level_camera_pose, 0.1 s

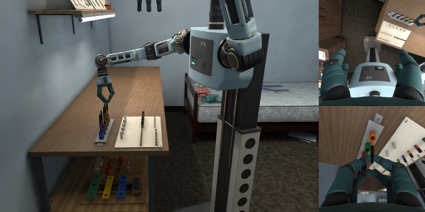R -292 473 1366, 16 92 -37, 91 1 41, 2, tips 18 -8 132, 19 10 131, -19 7 130, -19 -6 131. L -39 -6 1007, 0 100 0, -32 0 95, 112, tips 19 66 131, 19 -66 131, -19 -66 131, -19 66 131. Base. Camera 614, 0 35 94, 100 0 0
R427618591516592463591501541002t500500500i500500500m500500500r500500500 L490499502500600500468500595112t500500500i500500500m500500500r500500500 B500500500

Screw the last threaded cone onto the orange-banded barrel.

R425618591487591461596502472000t500504499i500492497m500495498r500504498
